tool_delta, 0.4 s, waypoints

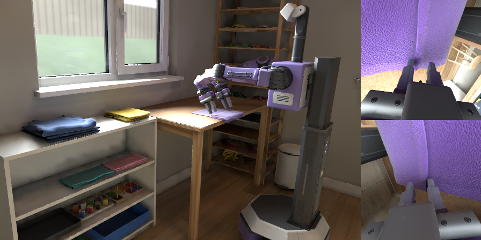R 354 422 2027, 40 86 -31, -68 51 53, 28. L 226 422 1864, 40 86 -32, 68 -51 -53, 28. Base. Camera 1243, 1 25 97, 100 -3 0

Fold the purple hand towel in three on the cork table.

R500506496499500500500 L500495496501500500500
